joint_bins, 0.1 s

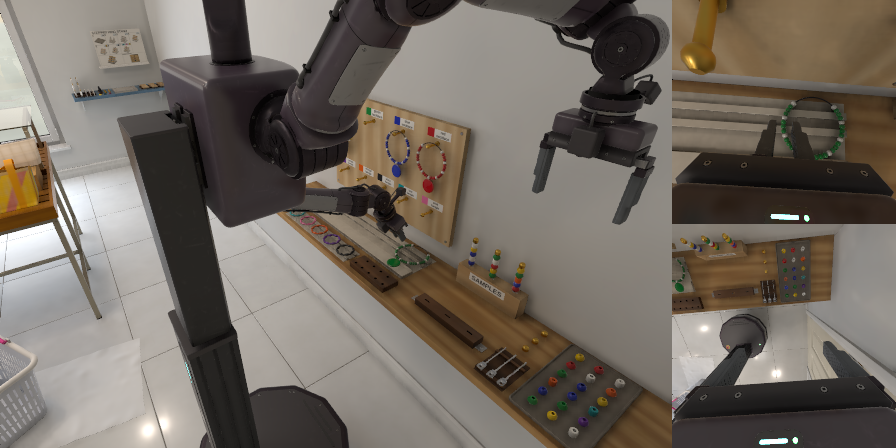R joints 4 139 -11 100 -74 47 100, 371 -507 521, 0 0 -100, 0 -100 0, 110. L joints 12 -5 -21 71 17 -52 4, 594 84 66, 51 0 -86, -1 -100 0, 21. Torso joints 880. Base. Camera -214 -731 793, 48 71 -51, 82 -57 -2

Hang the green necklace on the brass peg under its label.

128 128 128 128 128 128 128 255 128 128 128 127 128 128 128 49 128 128 128 128
